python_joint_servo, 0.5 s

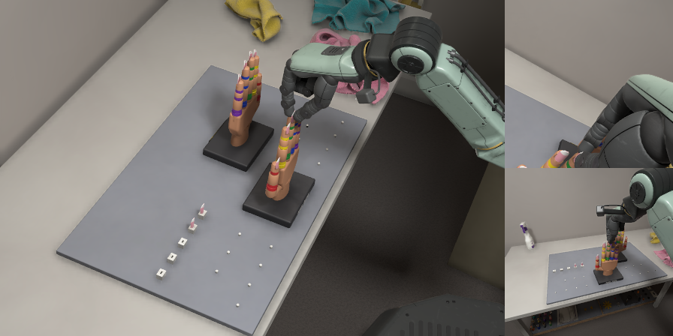R joints -8 -5 138 -22 -89 26, 516 -8 237, 19 -4 -98, 88 -43 19, 0, tips 19 48 148, 22 65 150, 8 54 76, -14 52 67. Torso joints 630. Base. Camera 523 1120 1154, 3 -73 -69, -98 -14 10
arm.servo_j([-0.135, -0.092, 2.405, -0.393, -1.553, 0.448])
arm.gripper.move(0.000)
arm.move_thumb(0.019, 0.048, 0.148)
arm.move_index(0.022, 0.065, 0.150)
arm.move_middle(0.008, 0.054, 0.076)
arm.move_ring(-0.014, 0.052, 0.067)
torso.move(0.630)
base.move(0.000, 0.000, 0.000)

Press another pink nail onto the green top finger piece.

arm.servo_j([-0.133, -0.112, 2.378, -0.391, -1.514, 0.463])
arm.move_thumb(0.021, 0.056, 0.145)
arm.move_index(0.024, 0.055, 0.146)
arm.move_middle(0.008, 0.053, 0.076)
